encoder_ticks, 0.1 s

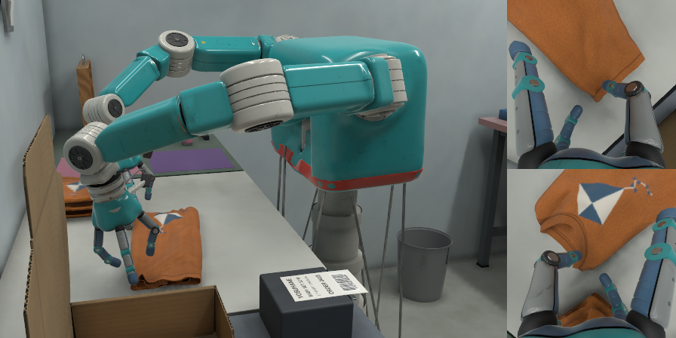R joints 98 19 -105 59 130 -72 46, 490 -24 52, -26 10 -96, 97 4 -26, 40, tips 0 -27 123, 96 0 108, 0 27 123, -96 0 108. L joints 86 53 -95 73 -65 79 -150, 509 286 55, -25 -10 -96, -97 2 25, 45, tips 0 29 123, 94 0 111, 0 -29 123, -96 0 108. Torso joints 386. Base. Camera 522 1218 484, -23 -93 -28, -97 24 0
3168,2260,856,2715,3523,1231,2572,40,0,-27,123,96,0,108,0,27,123,-96,0,108,3029,2654,964,2876,1310,2946,340,45,0,29,123,94,0,111,0,-29,123,-96,0,108,386,0,0,2048

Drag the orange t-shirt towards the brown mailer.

3197,2273,855,2748,3507,1234,2591,40,0,-27,123,96,0,108,0,27,123,-97,0,108,3055,2672,963,2920,1288,2942,368,45,0,29,123,97,0,108,0,-29,123,-96,0,109,386,0,0,2048
